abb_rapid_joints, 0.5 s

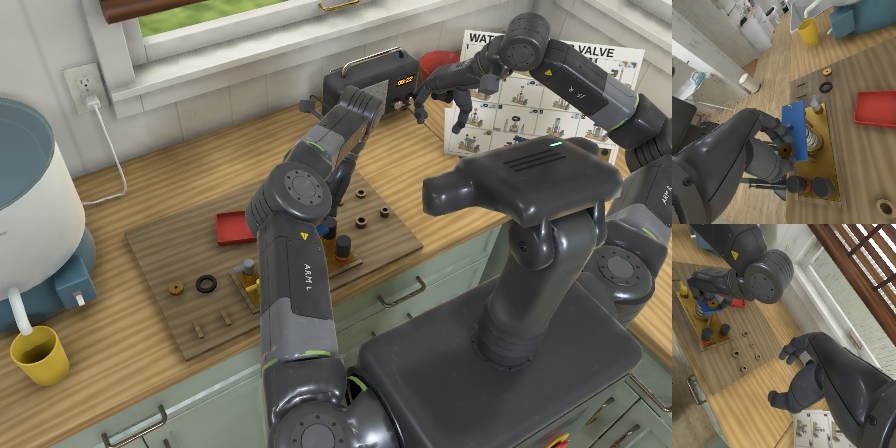R joints 91 67 -64 106 -88 79 -172, 458 -291 302, 0 -1 -100, 85 52 0, 52, tips 15 13 124, 24 80 125, 6 81 125, -10 40 66, -22 39 60. L joints 99 -19 -114 40 -70 116 -10, 471 -36 156, 1 0 -100, 44 -90 0, 19, tips 16 -30 124, 25 -62 125, 5 -65 125, -10 -43 56, -22 -42 50. Torso joints 358. Base. Camera -178 337 994, 55 -36 -75, -50 -87 5
T_ROB_R: MoveAbsJ [90.7,67.3,-64.2,106.5,-88.3,78.7,-171.6], vmax, fine, tool0;
T_ROB_R: g_MoveTo 52.3;
T_ROB_R: Set_thumb [15.2,13.3,124.2];
T_ROB_R: Set_index [23.6,80.5,125.5];
T_ROB_R: Set_middle [6.0,80.7,125.0];
T_ROB_R: Set_ring [-10.1,40.0,65.9];
T_ROB_R: Set_little [-21.6,38.9,59.6];
T_ROB_L: MoveAbsJ [99.4,-18.9,-114.3,40.4,-69.6,115.8,-9.7], vmax, fine, tool0;
T_ROB_L: g_MoveTo 18.8;
T_ROB_L: Set_thumb [15.6,-29.9,123.8];
T_ROB_L: Set_index [24.9,-62.5,125.2];
T_ROB_L: Set_middle [5.4,-64.8,124.9];
T_ROB_L: Set_ring [-10.1,-43.3,55.7];
T_ROB_L: Set_little [-22.0,-42.0,50.5];
Set_torso [357.9];
Set_base [0.0,0.0,0.0];

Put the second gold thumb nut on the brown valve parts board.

T_ROB_R: MoveAbsJ [90.7,67.4,-64.1,106.5,-88.2,78.6,-171.7], vmax, fine, tool0;
T_ROB_R: Set_thumb [15.3,13.7,124.2];
T_ROB_R: Set_index [23.7,80.0,125.6];
T_ROB_R: Set_middle [6.0,80.3,125.2];
T_ROB_R: Set_ring [-10.1,40.1,65.8];
T_ROB_R: Set_little [-21.4,38.9,59.7];
T_ROB_L: MoveAbsJ [100.8,-19.3,-116.7,40.7,-66.9,114.9,-10.8], vmax, fine, tool0;
T_ROB_L: g_MoveTo 4.3;
T_ROB_L: Set_thumb [16.2,-45.9,118.8];
T_ROB_L: Set_index [21.9,-51.5,122.2];
T_ROB_L: Set_middle [6.0,-55.8,121.6];
T_ROB_L: Set_ring [-10.3,-43.6,55.5];
T_ROB_L: Set_little [-21.5,-41.5,50.9];
